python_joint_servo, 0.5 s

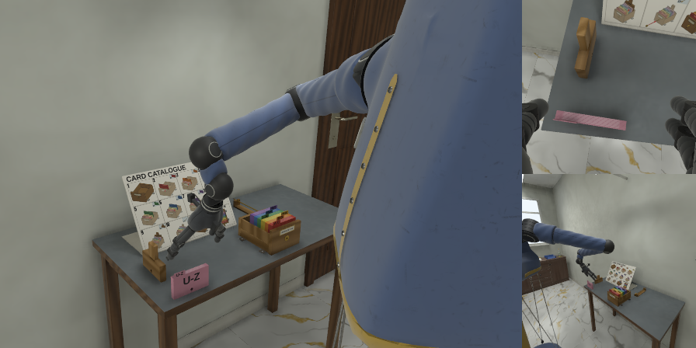R joints 49 69 -76 128 -85 -54 -84, 547 -481 156, 35 -32 -88, -61 -79 5, 147, tips 0 -86 176, 15 84 178, -15 84 178. Torso joints 891. Base. Camera 256 607 788, 8 -94 -33, -99 -10 5
arm.servo_j([0.856, 1.206, -1.328, 2.234, -1.477, -0.947, -1.469])
arm.gripper.move(0.147)
arm.move_thumb(0.000, -0.086, 0.176)
arm.move_index(0.015, 0.084, 0.178)
arm.move_middle(-0.015, 0.084, 0.178)
torso.move(0.891)
base.move(0.000, 0.000, 0.000)

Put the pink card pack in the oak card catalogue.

arm.servo_j([1.007, 1.148, -1.548, 2.197, -1.426, -0.956, -1.410])
arm.move_middle(-0.015, 0.083, 0.178)
